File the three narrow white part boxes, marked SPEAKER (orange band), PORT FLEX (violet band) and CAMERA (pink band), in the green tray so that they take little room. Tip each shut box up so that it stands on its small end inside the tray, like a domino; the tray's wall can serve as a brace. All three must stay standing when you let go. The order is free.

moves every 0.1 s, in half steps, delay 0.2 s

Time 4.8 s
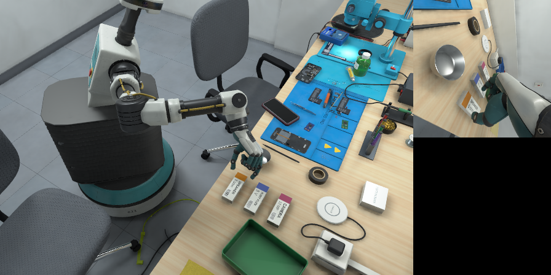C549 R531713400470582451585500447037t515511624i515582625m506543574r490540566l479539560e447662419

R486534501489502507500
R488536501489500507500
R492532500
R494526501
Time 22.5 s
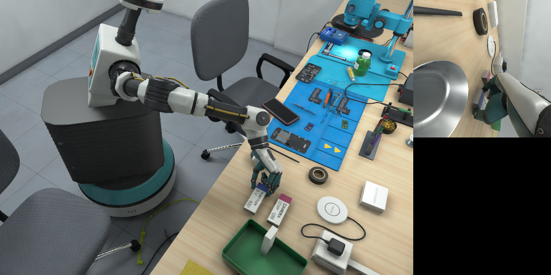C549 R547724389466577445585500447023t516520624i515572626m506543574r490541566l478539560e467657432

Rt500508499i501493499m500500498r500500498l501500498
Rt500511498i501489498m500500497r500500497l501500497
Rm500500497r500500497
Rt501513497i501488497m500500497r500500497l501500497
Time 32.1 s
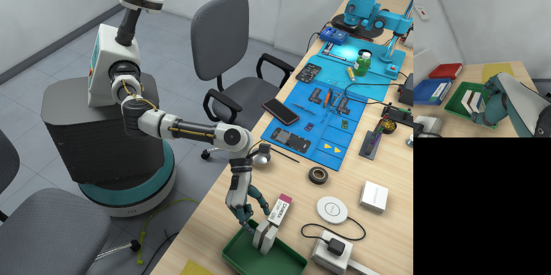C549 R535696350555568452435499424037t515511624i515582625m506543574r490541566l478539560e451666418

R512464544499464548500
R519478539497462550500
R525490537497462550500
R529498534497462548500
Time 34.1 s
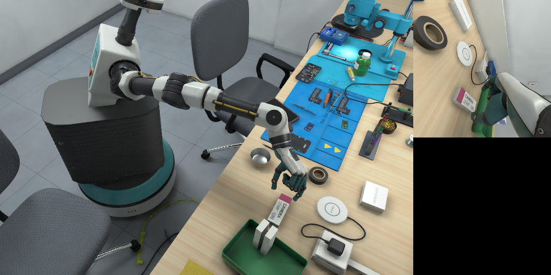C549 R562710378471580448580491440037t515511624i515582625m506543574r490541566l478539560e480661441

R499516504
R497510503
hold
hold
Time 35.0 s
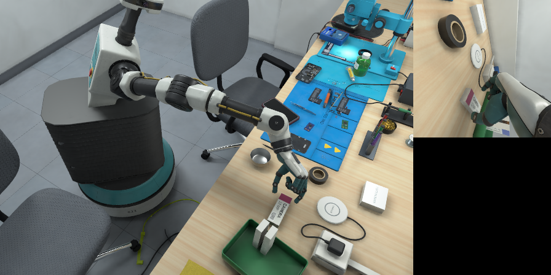C549 R563716379468577444585497447037t515511624i515582625m506543574r490541566l478539560e482664442

R496522501
R496516501
R497510503
R495506503
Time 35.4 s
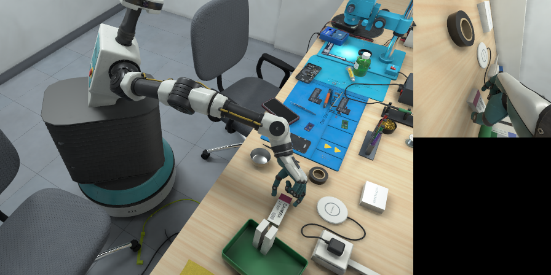C549 R564721379466577446585500447037t515511624i515582625m506543574r490541566l478539560e484667442

R495502503
R495500503
hold
hold
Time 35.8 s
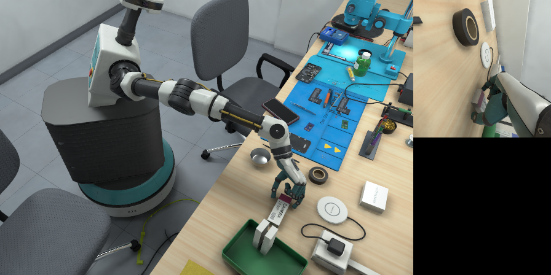C549 R564724379466577446585500447037t515511624i515582625m506543574r490541566l478539560e484668442

Rt499505500i500495500
hold
Ri500495500
Rt500504500i500495500
Rt500504500i500495500
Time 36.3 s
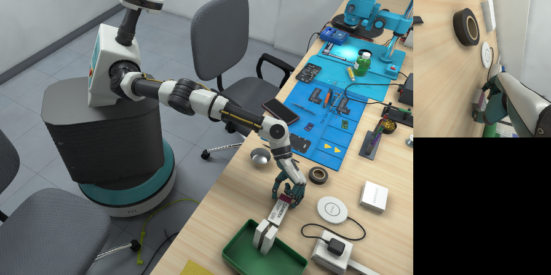C549 R564724379466577446585500447031t515515624i515578625m506543574r490541566l478539560e484668442

Rt500504500i500495500
Rt500504500i500495500
Rt500504500i500495500
Rt500505500i500495500
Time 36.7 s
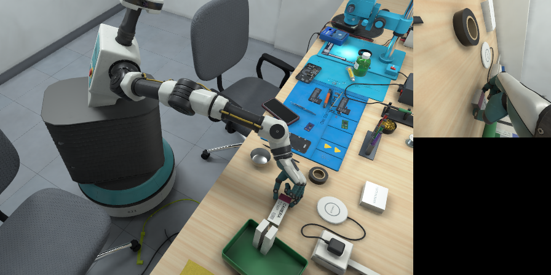C549 R564724379466577446585500447024t515519624i515572625m506543574r490541566l478539560e484668442

Rt501503499i501497499
Rt501507498i501493498m500500498r500500498l500500498
Rt501511497i502488497m500500497r500500497l501500497
Ri501489498m500500497r500500497
Rm500500497r500500497l501501497
Rm500500497r500500497
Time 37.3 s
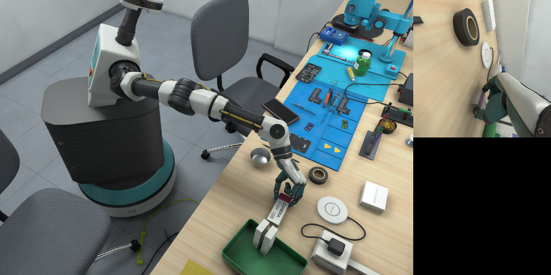C549 R564724379467577446585500447020t515521624i515569625m507543571r490541563l479539558e484668442

Rt500511499m500500497r500500497l500500498
Rm500500497r500500497l500500498
R495492503
R491478504m500500497r500501498l500501498
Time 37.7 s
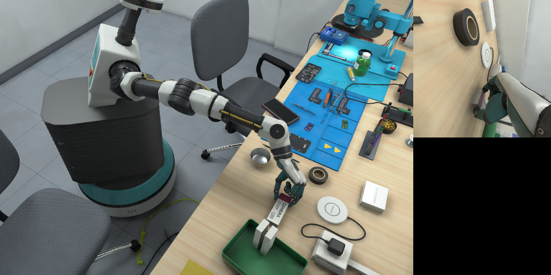C549 R564724379467577446585500447020t515521624i515569625m507543567r490541560l479540555e484668442

R484460504500502498500
R476438502502510491500
R467428498505520485500m500501499r499501499l500501499
R461422491506530474500
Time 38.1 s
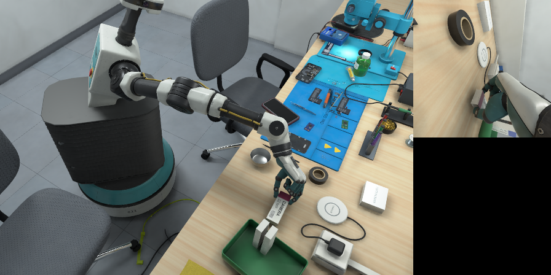C549 R562719379467577446585499447020t515521624i515570625m507543564r490541557l478541552e483666442

R455426484506538466500
R454434478507544461500m500501499r500501499l500500499
R453442476507544459500
R453448476507544457500
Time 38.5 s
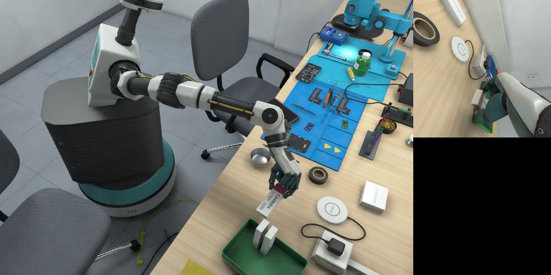C549 R556706377472585456570487430020t515521624i515570625m507544563r490542557l478542552e476658439

R453454476507544457500
R455458475507544457500
R457464475505542458500
R459468475503540458500
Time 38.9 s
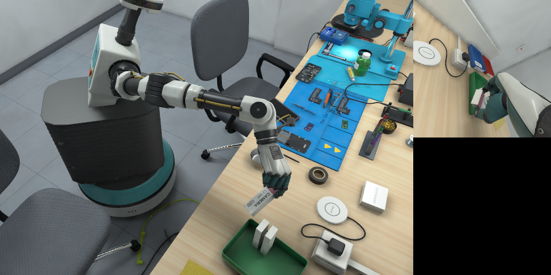C549 R548697372487594468540475412021t515521624i515570625m507545563r490543556l478541551e467654434

R459470475502540456500
R459474475502540454500
R459478475502540454500
R461482474502540454500
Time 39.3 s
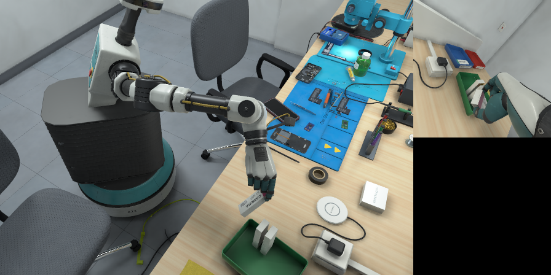C549 R541691367507595471507471405021t515521624i515570625m507545563r490543556l478541551e459654429

R465484473502538454500
R467488475499538453500
R467492475499536453500
R472496476499536451500
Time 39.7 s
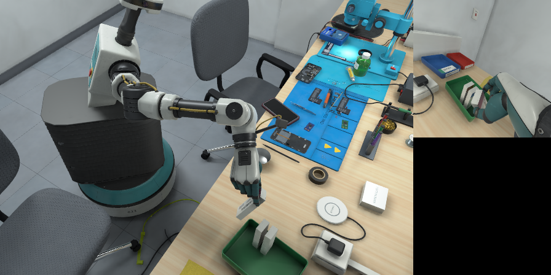C549 R535688361528590468473475407021t515521624i515570625m507545563r490543556l478541551e452656424

R476500475499534451500
R482506477498532457500
R487510480498526464500
R492510485498520474500
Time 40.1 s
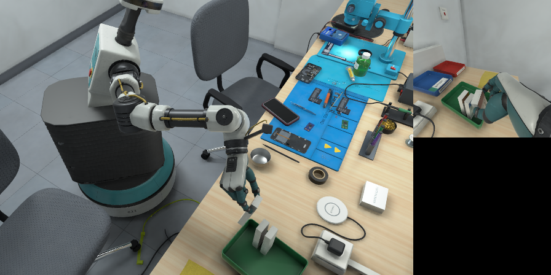C549 R532688355548577458446489417021t515521624i515570625m507545563r490543556l478541551e446662418

R498510490499514480500
R499508494
R499506496499504496500
R498502499
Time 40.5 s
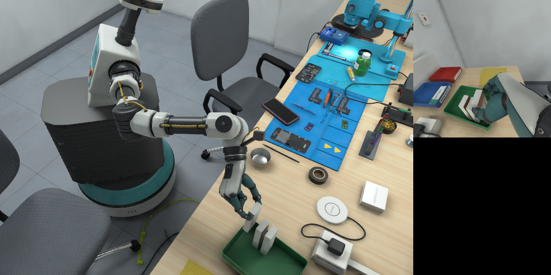C549 R532690352555568451434499425021t515521624i515570625m507545563r490543556l478541551e445666416

R496498501500500500500
hold
hold
R497496503
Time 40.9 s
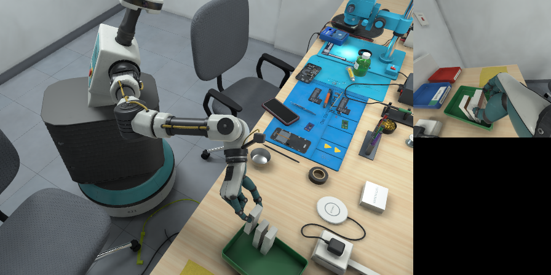C549 R532691351555568451434499425021t515521624i515570625m507545563r490543556l478541551e446666416

hold
hold
hold
R496504501
R498514499500500498500
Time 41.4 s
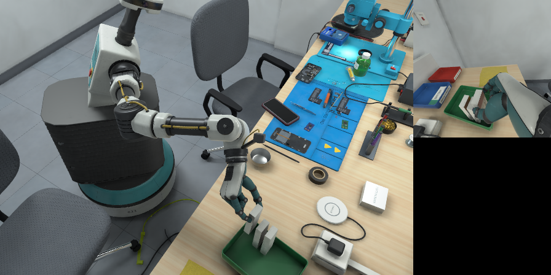C549 R532691351555568451434499425021t515521624i515570625m507545563r490543556l478541551e446667416

R501526498
R503530495
R501532496
R498530499
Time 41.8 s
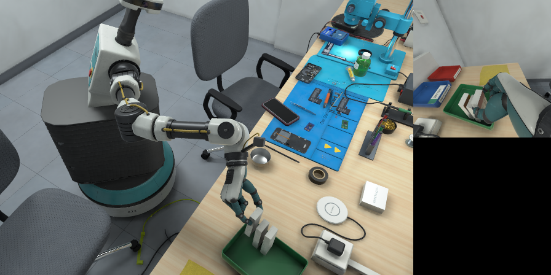C549 R533695351555567451434500425021t515521624i515570625m507545563r490543556l478541551e446669416

R496524501
R497518503
R495512503
R495508503
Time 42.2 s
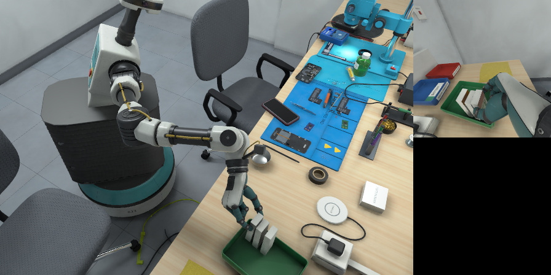C549 R534701350555567451434500425021t515521624i515570625m507545563r490543556l478541551e447672415

R494502501
R495500503
hold
R495500503
hold
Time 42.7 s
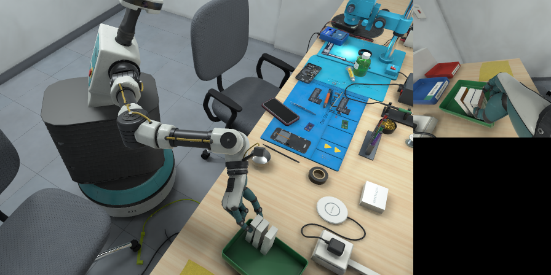C549 R534703350555567451434500425021t515522625i515570625m507545563r490543556l478541551e447674414

hold
Rt501508498i501492498
Rt500503500i500497500
Rt500499500i500501500
Rt499497500i500503500
Rt499495500i500505500
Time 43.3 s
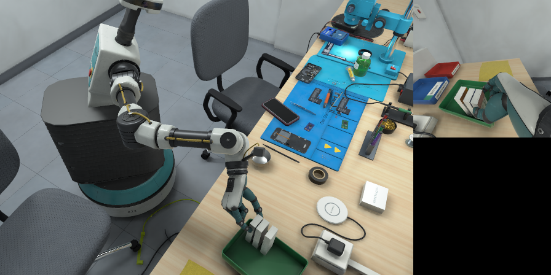C549 R534703350555567451434500425021t516521624i515570625m507545563r490543556l478541551e447674414

Rt499489500i500512500m500499505r500498504l501499504
Rt500492500i500509500m500499506r500499504l500499503
Rt500496500m500500506r500500505l501498506
Rm500500506r500499505l500500503
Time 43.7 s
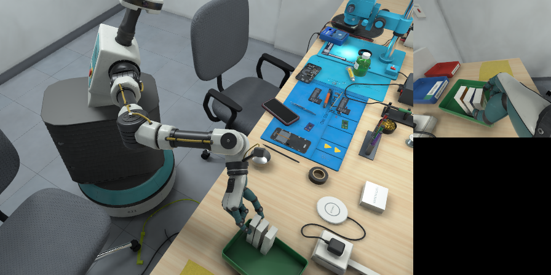C549 R534704350555567451434500425031t515515625i515577626m507545564r490542557l478541552e447675414

Rm500499505r500499505l500500503
Rr500499503l500500502
Rm500500502r500500502
hold
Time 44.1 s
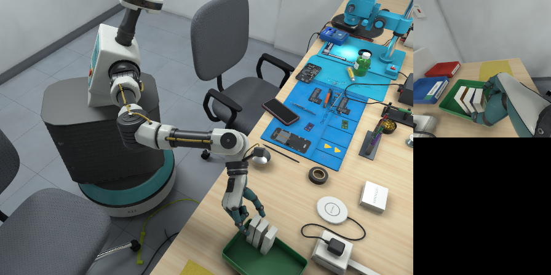C549 R534703350555567451434500425037t515511625i515582626m507544572r490541564l478540557e447675414

Rr500500501l501500501
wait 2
R491484504t500488500i500512500
R487468507t500484500i500516500
R482450512
R479438517
